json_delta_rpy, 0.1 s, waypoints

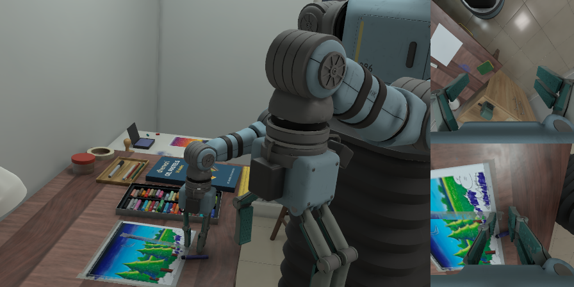R 276 -333 25, 0 0 -100, -62 78 0, 24. L 554 212 352, 0 0 -100, 0 100 0, 120. Camera 905 528 653, -58 -75 -32, -80 60 7

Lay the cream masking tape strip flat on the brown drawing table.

{"right": {"position": {"x": 0.1, "y": -0.2, "z": -2.9}, "rotation": {"roll": -0.1, "pitch": -0.1, "yaw": 0.1}}, "left": {"position": {"x": -0.2, "y": 0.5, "z": -0.5}}}
